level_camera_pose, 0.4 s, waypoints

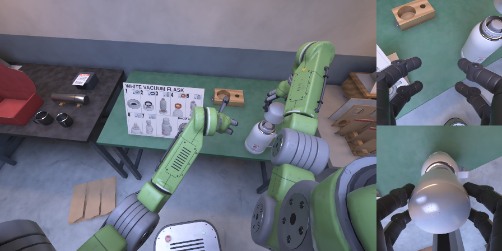R 375 543 457, 0 100 1, 85 0 -52, 60, tips 19 -37 146, 18 38 146, -18 40 146, -18 -39 146. L 144 556 412, 41 73 55, 80 0 -60, 46, tips 18 31 147, 18 -31 147, -18 -31 147, -18 31 147. Base. Camera 847, 0 82 57, 100 0 0
R594636364500600501585500448060t500500500i500500500m500500500r500500500 L536639353541573555580500440046t500500500i500500500m500500500r500500500 B500500500

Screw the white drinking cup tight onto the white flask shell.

R594637366500600500585500448045t499530491i502456484m502453483r502544485 L537639355541573554580500440045 B499500499
